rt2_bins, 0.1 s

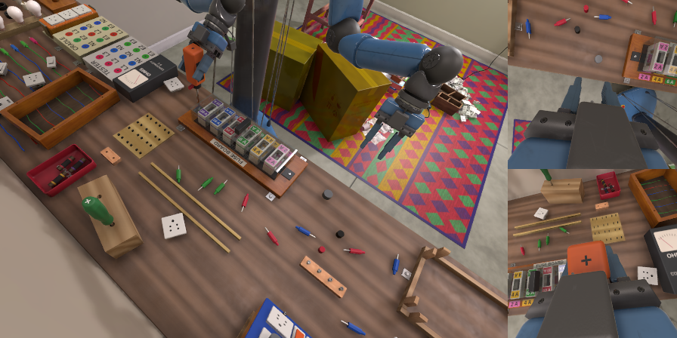R 408 -118 1037, 66 -37 -65, -49 -87 0, 46. L 555 408 1031, 37 -21 -91, -49 -87 0, 40. Base. Camera 1002 107 1529, -53 1 -85, -16 98 11

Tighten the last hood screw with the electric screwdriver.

0 128 128 128 128 128 128 156 128 128 128 128 128 128 146 128 128 128
